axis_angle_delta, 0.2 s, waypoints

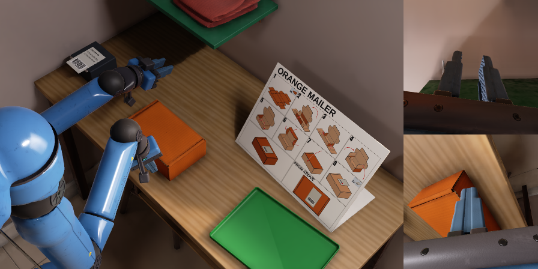R 452 -30 128, 30 3 -95, -90 33 -28, 0. L 687 185 213, 93 9 -37, -3 99 16, 26. Base. Camera -46 -781 1381, 42 46 -78, 74 -68 0

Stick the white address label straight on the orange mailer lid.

right position: 1.2 -0.4 0.4; rotation: 0.30 0.33 -0.89 3.4
left position: 0.6 2.5 3.2; rotation: -0.46 -0.85 0.27 15.0
base: 0.0 0.0 0.0
